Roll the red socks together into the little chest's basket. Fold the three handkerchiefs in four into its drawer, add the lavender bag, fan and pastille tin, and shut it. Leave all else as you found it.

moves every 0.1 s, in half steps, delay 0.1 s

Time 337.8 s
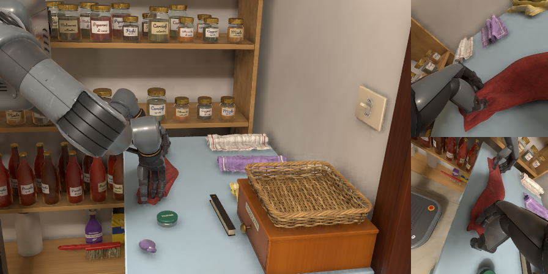C521 R466650521497597474512526596036t517521623i526572625m506573624r485574621e457564427 L465652602502600501410502456026t517475624i525432625m506432624r485431621e353603597

R503500484 L504504506
R503500488 L502502505
R501502492 L502504505
hold
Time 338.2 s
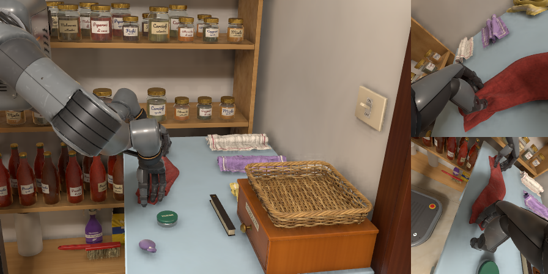C521 R466650517497597474512526596037t517521623i526574625m506574625r485574621e455563424 L466652603502600501410502456026t516475624i525432625m506432624r485431621e353603598

R501500498
hold
Lt500499500
hold
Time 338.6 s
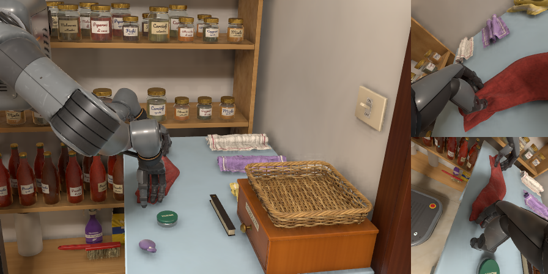C521 R466650516497597474512526596037t517521623i526574625m506574625r485574621e455562424 L466652603502600501410502456026t516475624i525432625m506432624r485431621e353603598

R501494503
R499488502
R500482500
R500480500e504484495
R501482503503500499500e502486495
